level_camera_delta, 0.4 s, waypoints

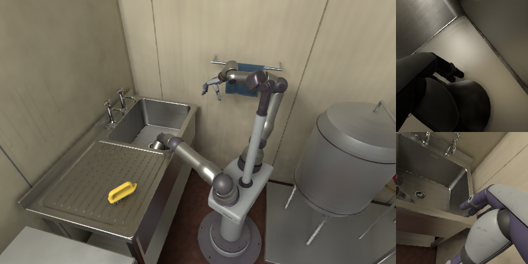R 97 768 1294, 0 100 0, -80 0 60, 106, tips 16 -12 136, 28 115 137, 5 116 138, -18 116 134. L -244 1323 1271, -1 100 1, -18 1 -98, 106, tips 16 13 135, 28 -115 137, 6 -119 138, -18 -116 134. Camera 1953, 1 64 77, 100 -1 0

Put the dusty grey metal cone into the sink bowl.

R500500500 L501497499500500500500t500501501i500499499m500508501r500500500
